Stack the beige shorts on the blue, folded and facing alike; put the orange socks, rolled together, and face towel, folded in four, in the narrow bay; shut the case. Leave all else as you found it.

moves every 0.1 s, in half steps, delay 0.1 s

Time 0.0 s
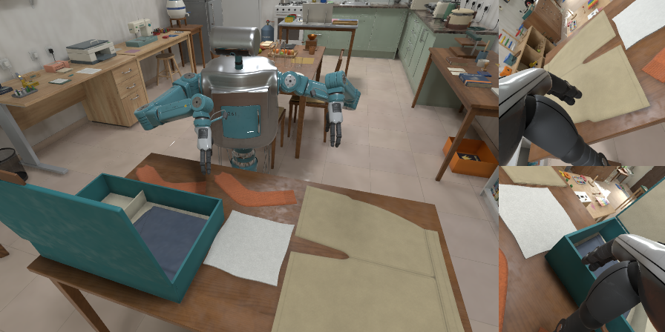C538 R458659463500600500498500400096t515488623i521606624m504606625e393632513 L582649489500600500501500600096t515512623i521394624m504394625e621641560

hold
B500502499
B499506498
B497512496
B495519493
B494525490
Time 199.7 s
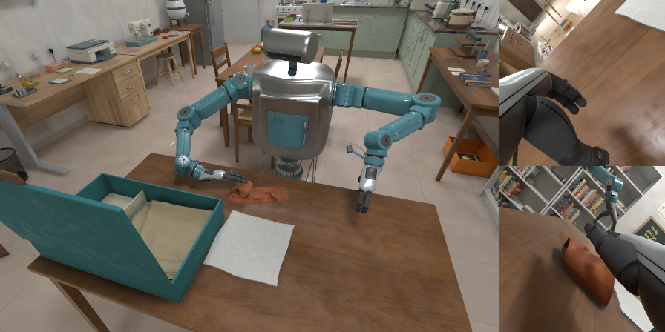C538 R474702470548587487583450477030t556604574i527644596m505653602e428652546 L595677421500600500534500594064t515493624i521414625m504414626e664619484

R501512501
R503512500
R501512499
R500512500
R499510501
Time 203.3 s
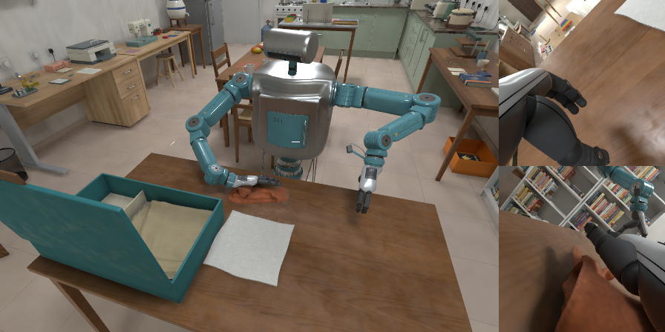C538 R508704466550587495586450491030t556604574i527644596m505653602e439657531 L595677421500600500534500594064t515493624i521414625m504414626e664619484

R497458500
R496456501500502500500
R493454501500504500500
R487454501501506501500e478470509
R482452501501508501500e477466513
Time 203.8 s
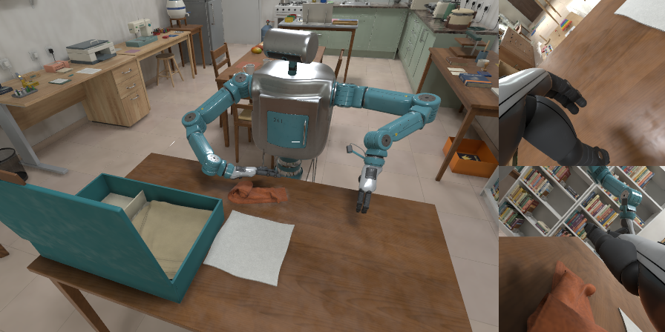C538 R506693466550587494586450489030t556604574i527644596m505653602e435652532 L595677421500600500534500594064t515493624i521414625m504414626e664619484

R474450502501508501500e477468516
R467450503500506503500e476470519
R460450501500506503500e478470520
R456448502501506501500e479470522
R456450502501506501500
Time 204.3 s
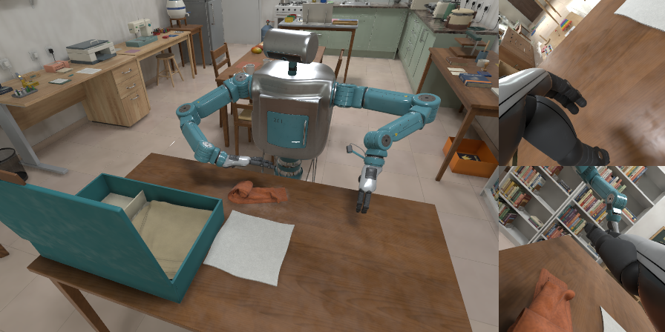C538 R499680466547588491586452483030t556604574i527644596m505653602e429644537 L595677421500600500534500594064t515493624i521414625m504414626e664619484

R472468501500504500500
R490488501500502500500
hold
hold
Ri500499501
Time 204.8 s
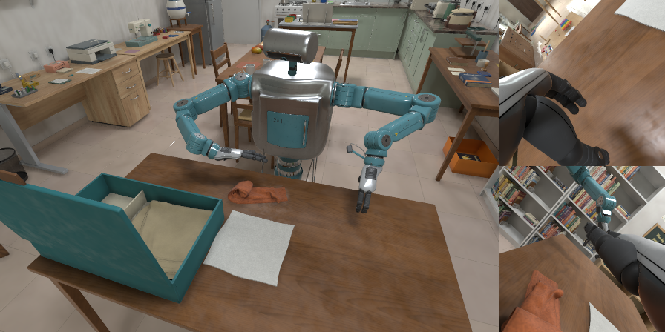C538 R493673467546588490586453480030t556604574i527644596m505653602e426640540 L595677421500600500534500594064t515493624i521414625m504414626e664619484

Rt510492504i499495506m500498502
Rt523467521i497489512m499489510
Rt514438538i495474521m499474518
Rt480415545i496472520m500462519
Rt441414530i497480512m500466512
Rt450447513i499486507m500479505
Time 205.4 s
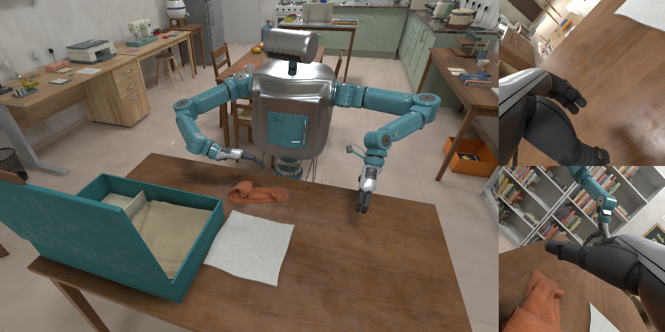C538 R493673467546588490586453481063t571546612i523620617m504627620e426640540 L595677421500600500534500594064t515493624i521414625m504414626e664619484

Rt466470499
Rt486488497
Rt493498499i500496501m500497500
R500506497500500503500t497504501i500498501m500499500
R499512496501500504500t499510502i500497501m500498500
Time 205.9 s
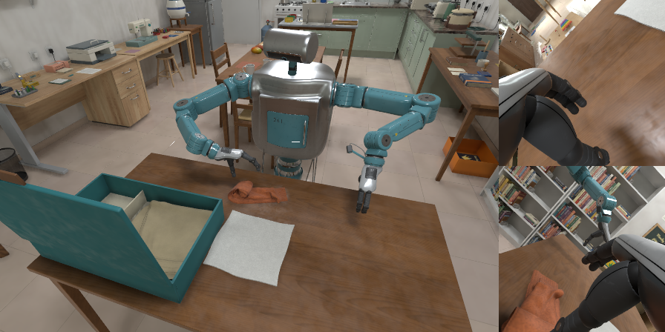C538 R493673467546588490586453481096t516489623i521605624m504606625e426640540 L595677421500600500534500594064t515493624i521414625m504414626e664619484

R500516494503500506500t500504500i500493500m500495500
R500518494501502507500t500505499i500490500m500492500
R500518494500502506500t500501499i500495500m500488500
R500518497500500506500t500505500i500495500m500493500
R500520497503500506500t500505500i500494500m500495500
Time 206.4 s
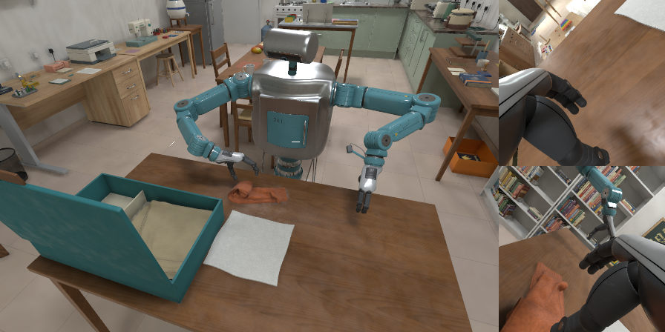C538 R493677465542590490588457479083t515498624i521595625m504597625e427640538 L595677421500600500534500594064t515493624i521414625m504414626e664619484

R500520497503500506500t500508500i500492500m500493500
R500520497501502507500t500511500m500488500
R501522499t500505500i500494500m500495500
R501520499500500503500t500504500i500495500m500495500
R500522500t500499500i500499500m500499500
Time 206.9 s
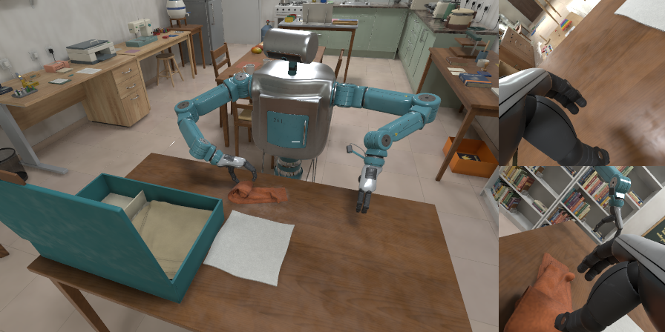C538 R493683465537592491590462478061t515509624i521586625m504584625e428641537 L595677421500600500534500594064t515493624i521414625m504414626e664619484

R500524500t500505500i500498500m500497500
R500526500t500502500i500498500e501504499
R500526500t500503500i500497500
R500526500t500509500i500493500m500496500
R500526500t500501500i500499500m500499500
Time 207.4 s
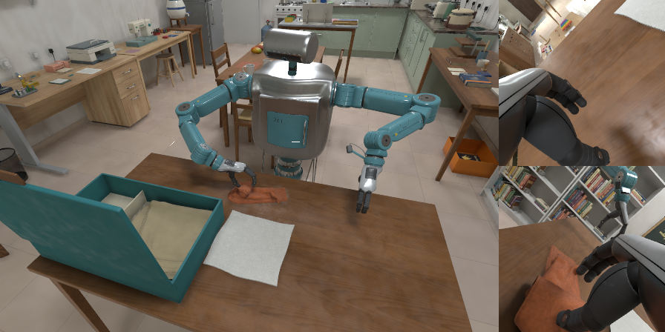C538 R493689465537593491590462479055t515512624i521582625m504582625e429643537 L595677421500600500534500594064t515493624i521414625m504414626e664619484

R500526500t500498500i500501500m500501500
R500518500t500495500m500502500
Rt500496500
Rt500495500
hold
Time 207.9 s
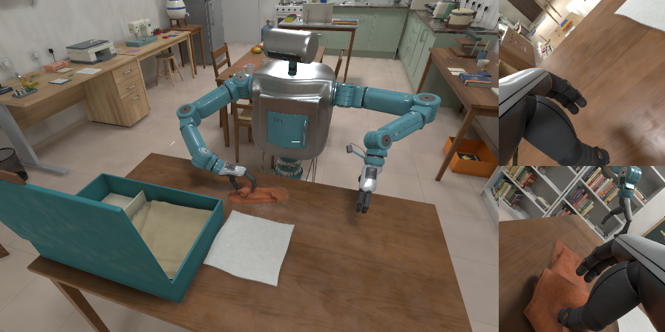C538 R493693465537593491590462479052t515514624i521581625m504581625e430646536 L595677421500600500534500594064t515493624i521414625m504414626e664619484

Rt500495500
R499504501t500495500
Rt500495500
hold
Rt500501500i500497500m500497500
Rt500504500m500499500
Rt500500501i500499500
R500504500t500502500i500498500m500499500
Rt501507500i500495500m500497500
Rt500502500i500497500
